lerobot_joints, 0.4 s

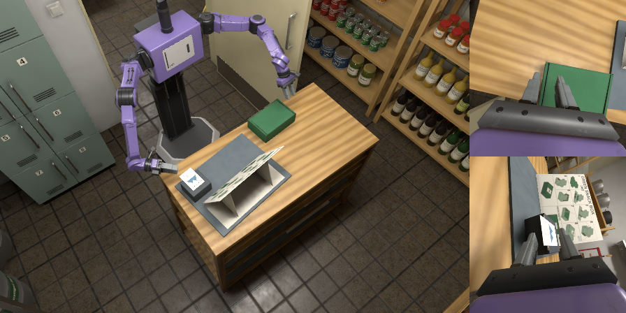R joints 111 34 -16 78 -115 94 103, 588 -408 971, 71 68 -21, 27 1 96, 44. L joints 85 54 97 81 51 80 6, 672 340 1045, 47 0 -88, 0 -100 0, 32. Torso joints 816. Base. Camera 1510 -773 2583, -41 34 -85, 66 75 -2
{"right_j1.pos": 111.2, "right_j2.pos": 34.3, "right_j3.pos": -16.4, "right_j4.pos": 77.5, "right_j5.pos": -114.6, "right_j6.pos": 93.8, "right_j7.pos": 103.1, "right_grip.pos": 47, "left_j1.pos": 84.7, "left_j2.pos": 54.2, "left_j3.pos": 97.3, "left_j4.pos": 81.1, "left_j5.pos": 50.6, "left_j6.pos": 80.0, "left_j7.pos": 6.2, "left_grip.pos": 34, "t1.pos": 815.9, "forward.pos": 0.0, "left.pos": 0.0, "turn_left.pos": 0.0}

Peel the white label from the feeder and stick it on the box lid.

{"right_j1.pos": 107.0, "right_j2.pos": 30.9, "right_j3.pos": -13.3, "right_j4.pos": 73.0, "right_j5.pos": -110.1, "right_j6.pos": 91.2, "right_j7.pos": 106.0, "right_grip.pos": 47, "left_j1.pos": 84.7, "left_j2.pos": 54.2, "left_j3.pos": 97.3, "left_j4.pos": 81.2, "left_j5.pos": 50.5, "left_j6.pos": 80.1, "left_j7.pos": 6.2, "left_grip.pos": 34, "t1.pos": 815.9, "forward.pos": -0.1, "left.pos": 0.0, "turn_left.pos": 0.0}
